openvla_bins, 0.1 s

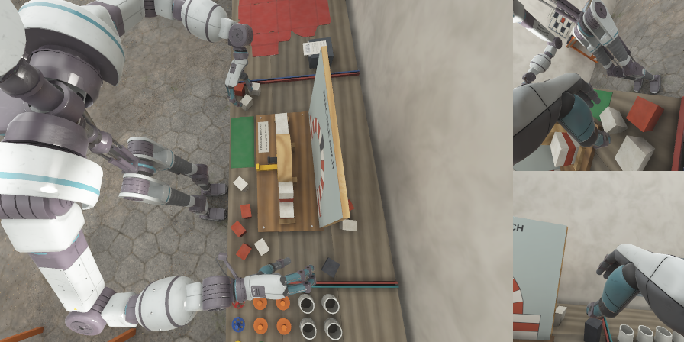R 124 294 710, 78 -18 60, 61 0 -80, 74, tips 22 11 153, 30 105 155, 6 105 154. L -61 -361 1102, 39 48 79, 61 -77 16, 74, tips 21 -10 153, 30 -105 155, 6 -105 155. Base. Camera 1024, -11 -30 -95

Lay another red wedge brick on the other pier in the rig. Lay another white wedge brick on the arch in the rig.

128 126 129 142 122 128 159 128 128 128 128 128 128 128 128 128 128 128 128 128 128 128 159 128 128 128 128 128 128 128 128 128 128 128 128
